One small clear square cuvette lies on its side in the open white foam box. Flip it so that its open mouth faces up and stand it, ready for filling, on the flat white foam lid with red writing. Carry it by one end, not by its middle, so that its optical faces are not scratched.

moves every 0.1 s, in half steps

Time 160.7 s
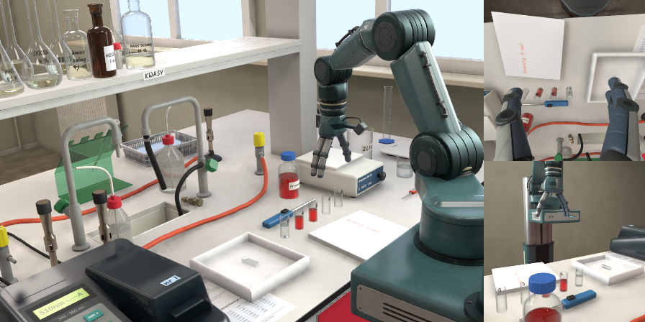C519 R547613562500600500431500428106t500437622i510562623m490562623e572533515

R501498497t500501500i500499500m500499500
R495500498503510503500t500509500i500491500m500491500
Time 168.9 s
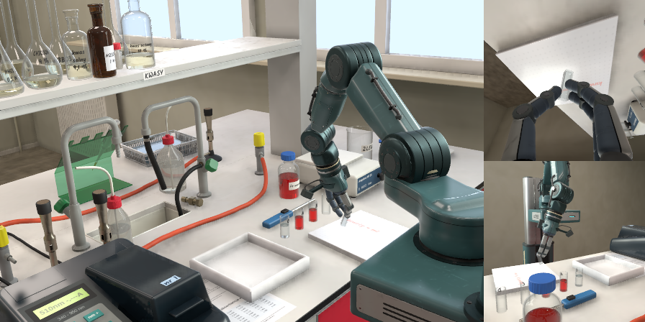C519 R557649573534593513456503590006t500489622i510508623m490511624e553549532

R563522533492480453500t500504499i500499500
R548524524494482463500
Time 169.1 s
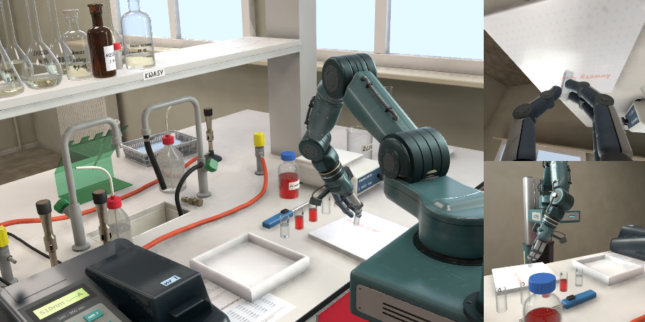C519 R563651576545588513453512587005t500489622i510508622m490511623e552555535

R531524515496488476500m500495498
R518522507497494488500t500503499
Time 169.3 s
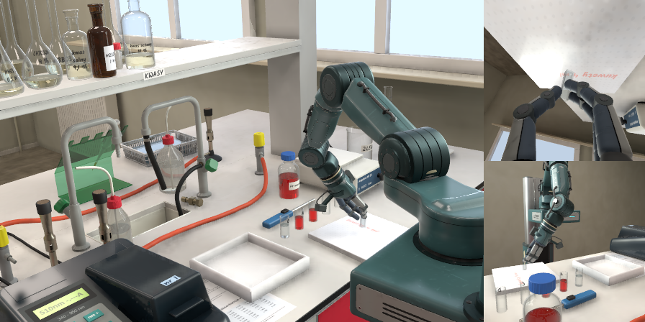C519 R567654578554583513450519584005t500490622i510507622m490511623e551560538

R509514500t500502499i500501500m500496499
R504504498t500501499
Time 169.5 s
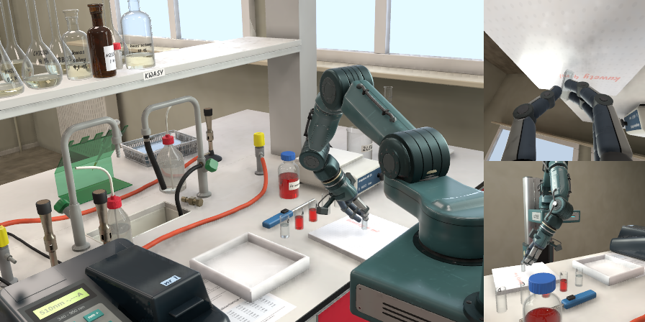C519 R568655578554583513449520584005t500490622i510507622m490511623e551562539

Ri500502500m500497499
Ri500501500
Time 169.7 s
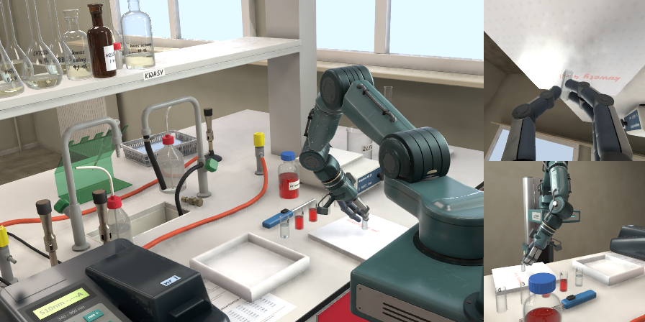C519 R568655578554583514449519584006t500489622i510508622m490511623e551562539

Rt500503499i500499500m500495498
Rt500506498i500497499m500494498
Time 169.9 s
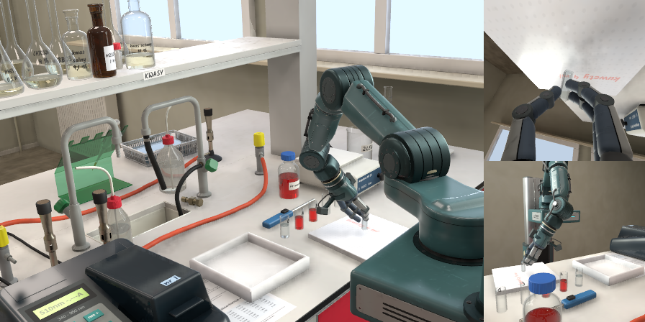C519 R568655578554583514449519584006t500489622i510508622m490511623e551562539

Rt500507498m500493498
Rt500506498
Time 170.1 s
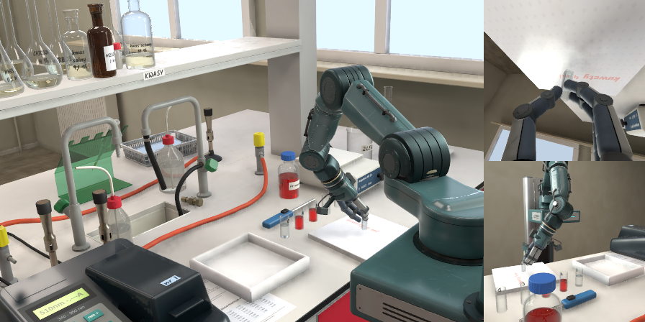C519 R568655578554583514449519584004t500491622i510506622m490511624e551562539

Rt500504499m500494498
Rt500502499i500501500
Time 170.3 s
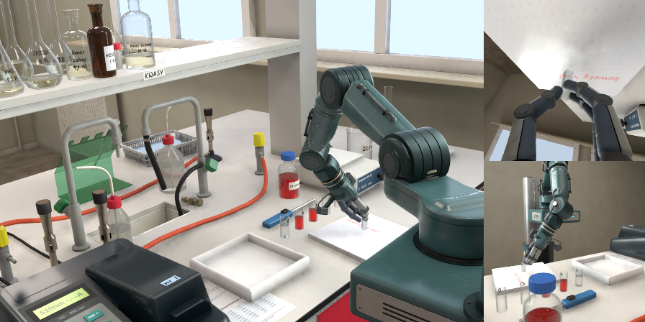C519 R568655578554583514449519584004t500491622i510506622m490511624e551562539

Rt500501500i500502501m500495498
Rt500501500m500496498
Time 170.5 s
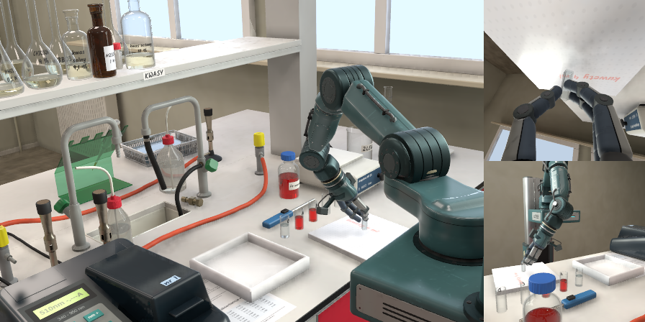C519 R568655578554583514449519584004t500490622i510506622m490511624e551562539

R501500497t500501500i500502501m500497499
R501506497502500499500
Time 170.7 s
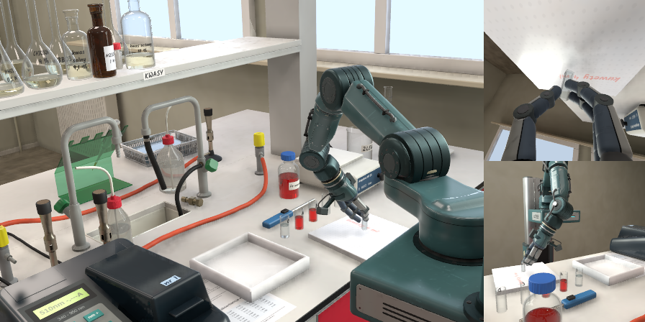C519 R568655578554583514449519584006t500489623i510507622m490511623e551562539

R501510497t500501499i500502500
R499508498m500498499
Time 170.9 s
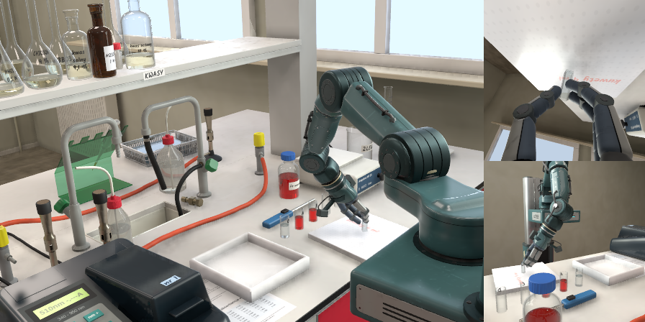C519 R568657578555583514449519584006t500489623i510508623m490511624e550563539

R499504498
Rt500502499i500499500m500497499
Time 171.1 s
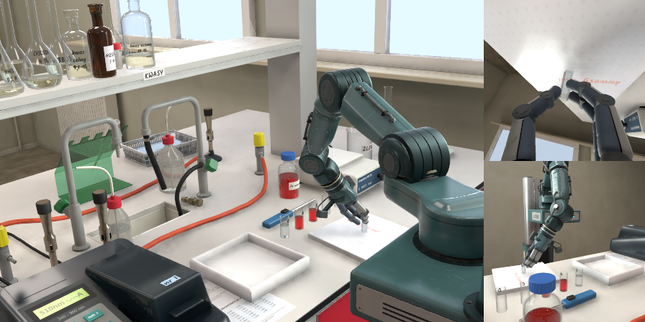C519 R567657578555583514449519584007t500489622i510509622m490511623e550564539

Rt500505498i500497499m500494498
Rt500507498i500496499m500493498
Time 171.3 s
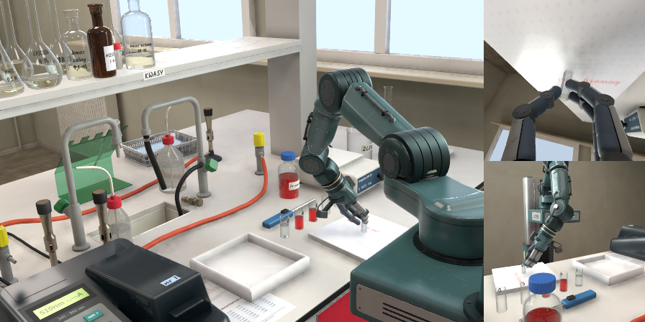C519 R567657578555583514449519584005t500490622i510507622m490511623e550564539

hold
Rt500503499i500499500m500496499
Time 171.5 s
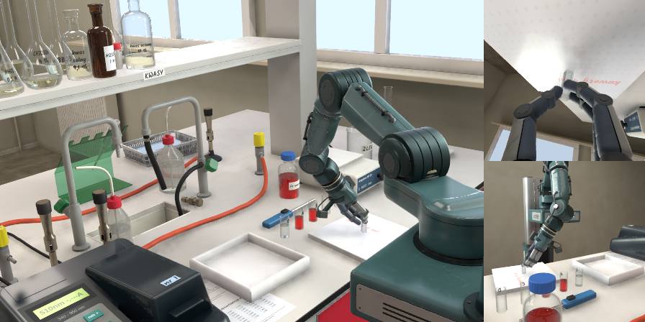C519 R567657578555583514449519584003t500491622i510506622m490512624e550564539

Rt500499500i500502501m500499500
Rt500497500i500504501m500501500
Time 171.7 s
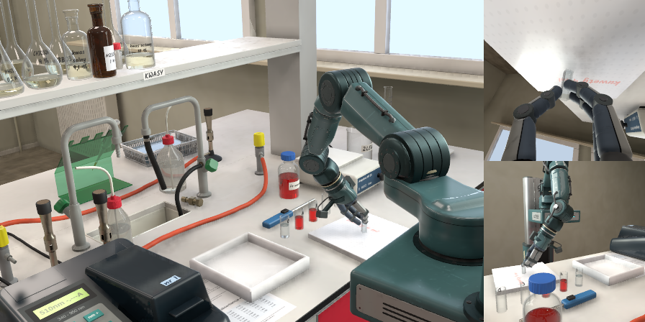C519 R567657578555583514449519584004t500490622i510506622m490512624e550564539

Rt500496500i500505500m500502499
Rt500496500i500505500m500503499
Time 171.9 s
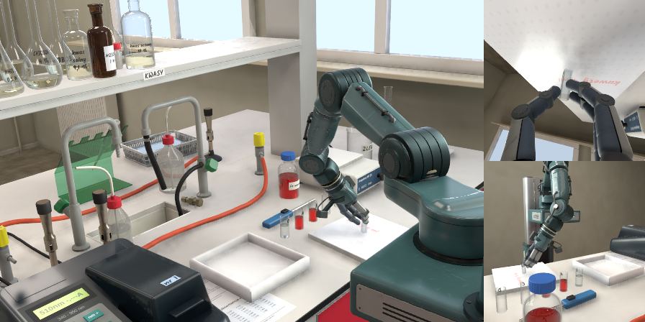C519 R567657578555583514449519584008t500488622i510509622m490513624e550564539

Rt500494500i500507500m500506499
Rt500493500i500509501m500507500
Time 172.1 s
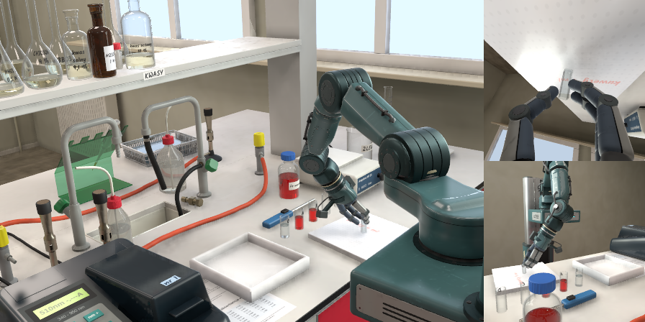C519 R567657578555583514449519584016t500484622i510513622m490516623e550564539

Rm500505500
hold
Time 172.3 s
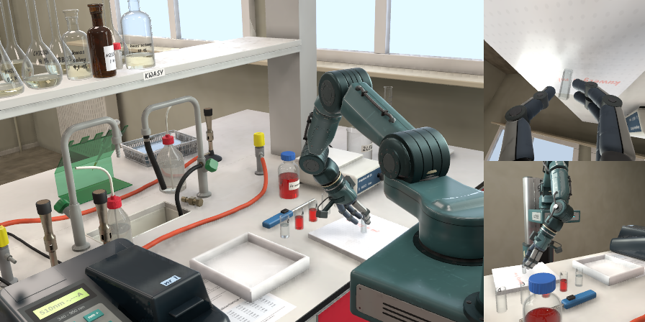C519 R567657578555583514449519584023t500480622i510517623m490519623e550564539

Ri500503500
R501496497
R496486495i500501500
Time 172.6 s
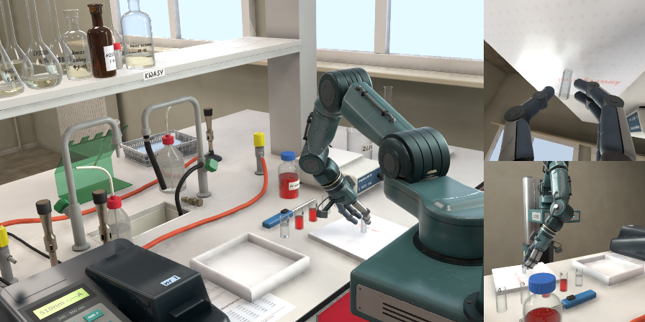C519 R567657578554583514449519584025t500480622i510519623m490520623e550563539

R489474494
R483462492
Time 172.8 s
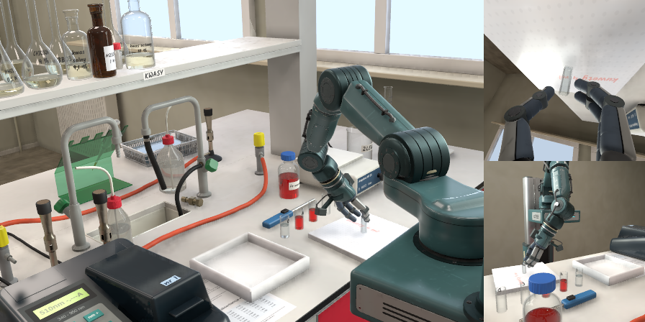C519 R566655578554583514449519584025t500480622i510519623m490520623e550561538

R481452491
R479444492
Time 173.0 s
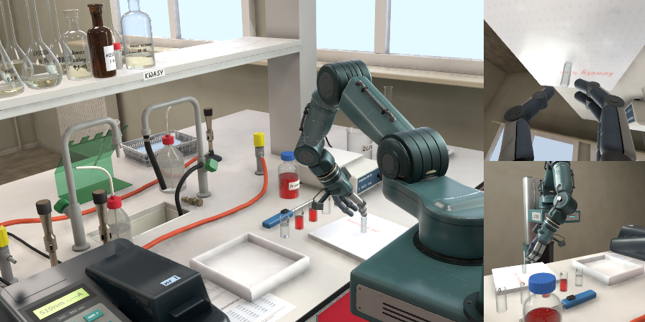C519 R564650577554583514449519584025t500480622i510519623m490520623e549558536

R482442493
R487450495
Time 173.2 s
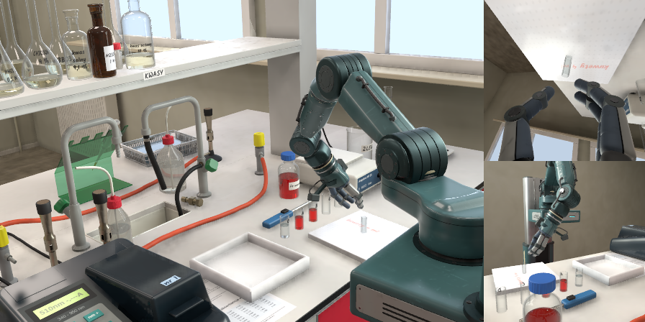C519 R562644576554583514449519584025t500480622i510519623m490520623e548554533

R494464496
R499482498
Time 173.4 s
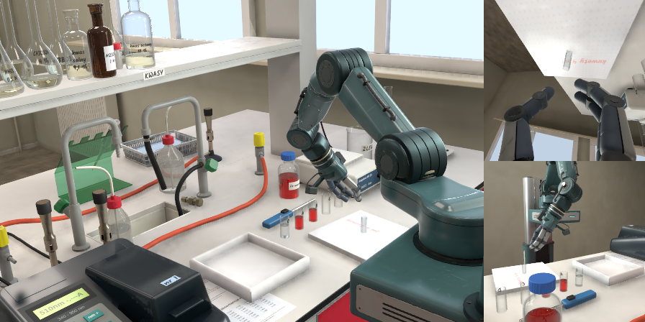C519 R561640576554583514449519584025t500480622i510519623m490520623e548552532

hold
hold
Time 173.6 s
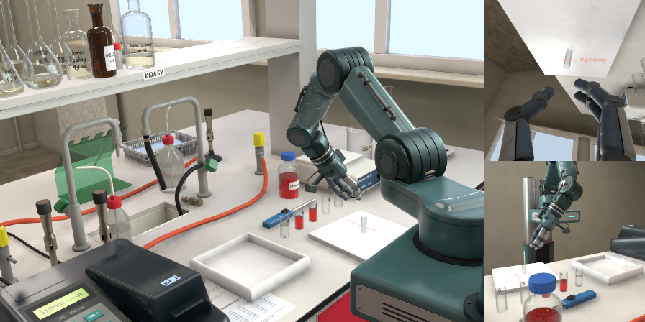C519 R561639576554583514449519584025t500480622i510519623m490520623e548551531

hold
R501498497
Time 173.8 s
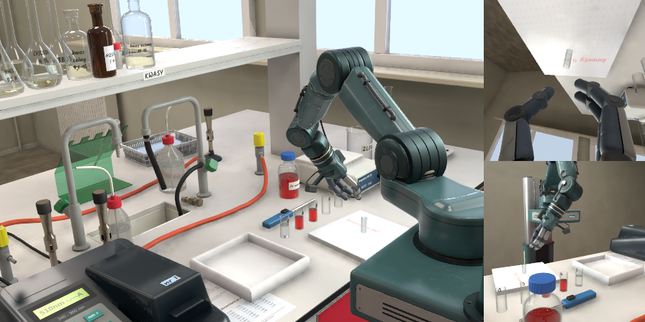C519 R561639576554583514449519584025t500480622i510519623m490520623e548552532

hold
hold
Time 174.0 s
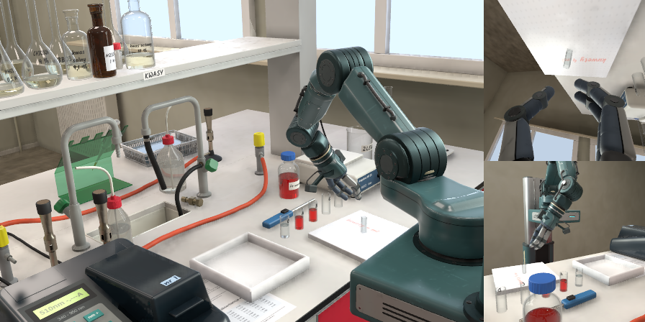C519 R561639576554583514449519584025t500480622i510519623m490520623e548551531

hold
hold
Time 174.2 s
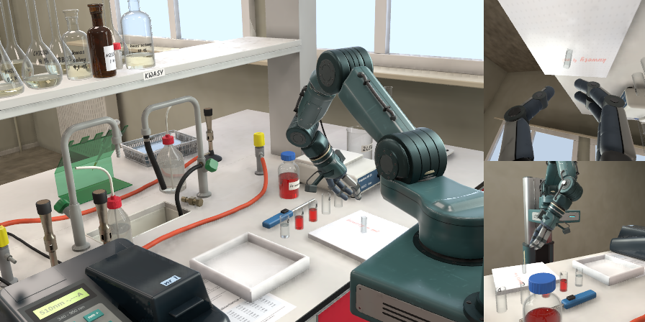C519 R561639576554583514449519584025t500480622i510519623m490520623e548551531

done
